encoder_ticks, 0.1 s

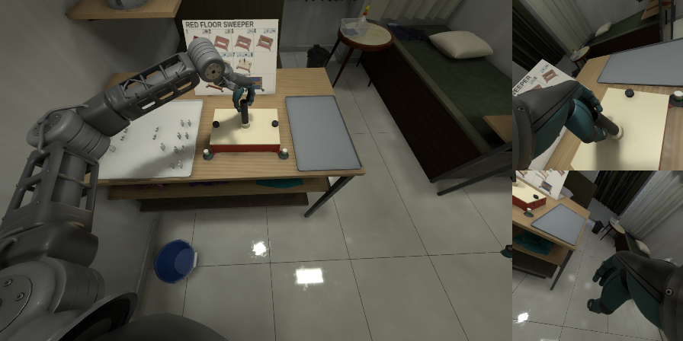R joints 64 97 -49 120 96 -64 8, 451 -408 1076, 0 0 -100, 95 30 0, 36, tips 15 21 124, 24 72 126, 6 72 125, -10 41 66. L joints 78 59 -70 92 70 -66 24, 642 321 1008, 0 0 -100, -98 17 0, 33, tips 15 -23 124, 24 -71 125, 6 -71 125, -10 -40 66. Torso joints 297. Base. Head 29 61. Camera 217 32 1443, 42 23 -88, 49 -87 0
2779,3157,1485,3417,3136,1315,2142,36,15,21,124,24,72,126,6,72,125,-10,41,66,2939,2715,1255,3096,2844,1294,2317,33,15,-23,124,24,-71,125,6,-71,125,-10,-40,66,297,0,0,2048,2380,2746

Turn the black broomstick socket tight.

2780,3156,1486,3416,3136,1314,2142,36,15,21,124,24,72,126,6,73,125,-10,40,65,2954,2672,1234,3125,2673,1154,2670,33,15,-23,124,24,-70,125,6,-71,125,-10,-40,66,297,0,0,2048,2380,2746
